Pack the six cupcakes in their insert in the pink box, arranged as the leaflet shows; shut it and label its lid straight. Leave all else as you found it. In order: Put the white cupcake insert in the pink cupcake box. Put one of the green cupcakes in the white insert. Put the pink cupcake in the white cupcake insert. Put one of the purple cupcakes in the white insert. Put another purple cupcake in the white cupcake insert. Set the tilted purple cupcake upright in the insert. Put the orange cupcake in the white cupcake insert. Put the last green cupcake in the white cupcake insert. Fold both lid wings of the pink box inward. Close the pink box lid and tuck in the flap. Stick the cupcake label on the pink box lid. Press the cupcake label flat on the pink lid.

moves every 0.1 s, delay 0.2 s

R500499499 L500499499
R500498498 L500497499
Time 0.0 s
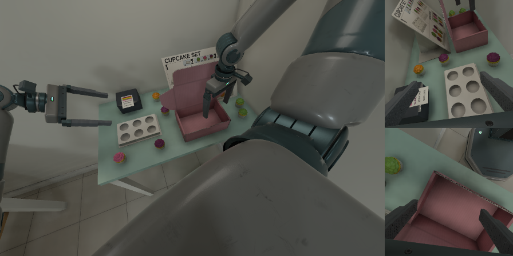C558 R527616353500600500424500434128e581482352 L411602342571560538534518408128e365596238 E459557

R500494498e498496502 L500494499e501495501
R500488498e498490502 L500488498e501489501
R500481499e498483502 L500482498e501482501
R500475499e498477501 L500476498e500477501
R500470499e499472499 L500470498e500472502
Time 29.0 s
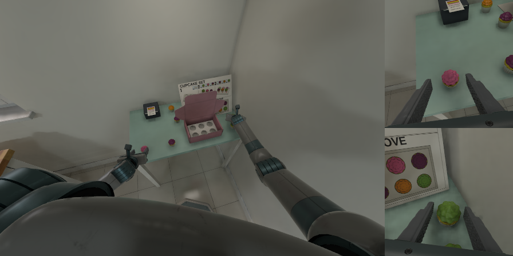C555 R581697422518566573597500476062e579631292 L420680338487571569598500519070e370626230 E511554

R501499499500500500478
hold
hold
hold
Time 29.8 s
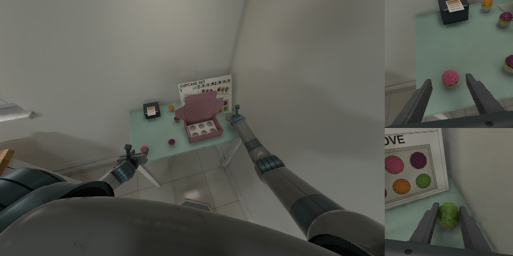C555 R581697423519566573597500476041e579630292 L420680338487571569598500519070e370626230 E511554

R484456493501496500500e512507487
R467457485500492501500e509511483
R451462479500489501500
R443467476500487500500
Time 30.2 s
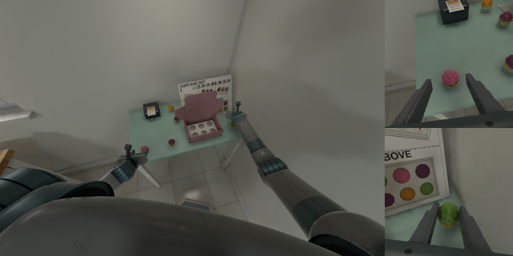C555 R576686421516566574598500479041e582632288 L420680338487571569598500519070e370626230 E511554

R437472475500485500500
R434475476500484500500
R432479476500484500500e493507492
R431483477500484500500e491505496
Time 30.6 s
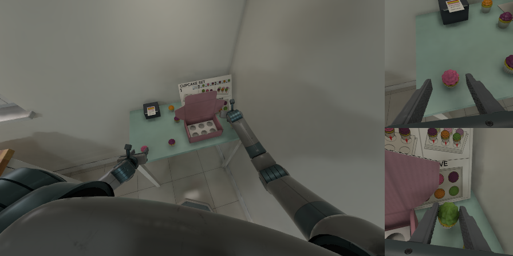C555 R560677415506566575600500492041e584635284 L420680338487571569598500519070e370626230 E511554

R429489477500484501500e496500501
R429494476500485501500e496499503
R430498475500486501500e491501502
R431501473500487500500e483505499
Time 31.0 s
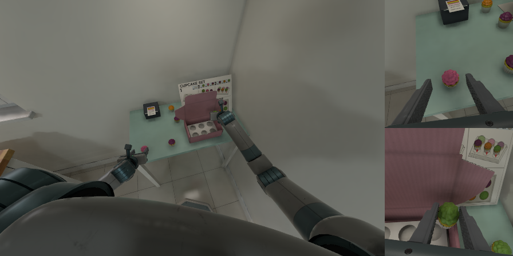C555 R537672407492566575599500510041e582637282 L420680339487571569598500519070e370626230 E511554

R432502472500488500500e477506497
R435503473500490500500e475507496
R445502477500492501500e476506497
R460501482
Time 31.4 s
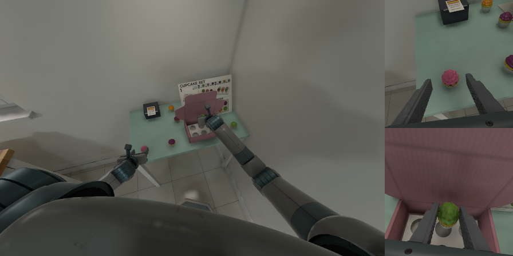C555 R514672399482566573597500524041e577638282 L420680338487571569598500519070e370626230 E511554

R476500489500497501500
hold
hold
hold
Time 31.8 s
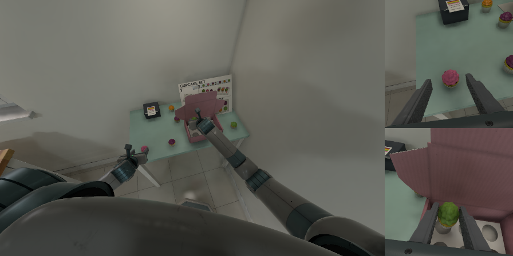C555 R501673394477566572595500530041e570640280 L420680339487571569598500519070e371627230 E511554

hold
R500512503 L499508507
R499526507 L498518514500500500497
R499538508 L498527520
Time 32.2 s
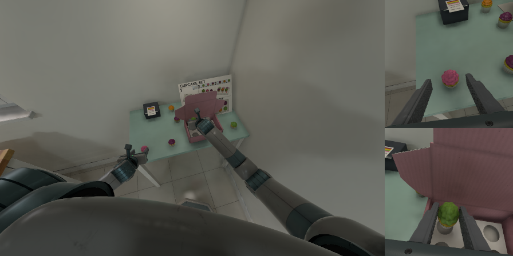C555 R500674394477566572595500530041e570640281 L420680339487571569598500519070e371627231 E511554

R499542506 L497530521500500500495
R500538503 L497529520
R501532500e490503496 L497526518e511511511
R501525499 L498522516
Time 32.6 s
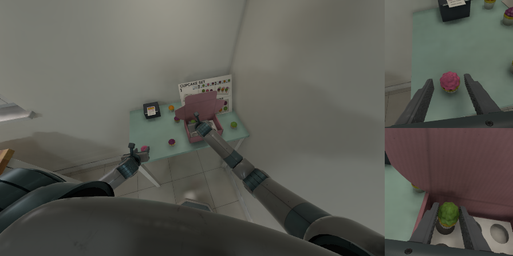C555 R500687396477566572595500530041e567640280 L419690346486571569598500519063e373630235 E511554

R501520498 L498517513
R501513499 L499510509
R501507499
hold
